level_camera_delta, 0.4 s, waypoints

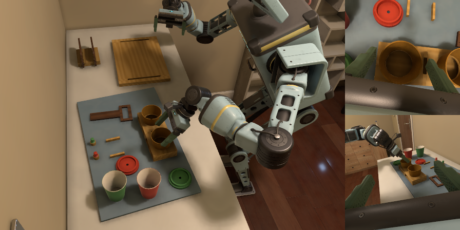R 23 737 1193, -4 7 -100, -100 -7 4, 110. L 5 901 749, -58 80 -14, -23 0 97, 92. Base. Camera 1006, 4 73 68, 100 -5 0

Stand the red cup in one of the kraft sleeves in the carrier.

R500500500 L475461354501472498503 B500500500
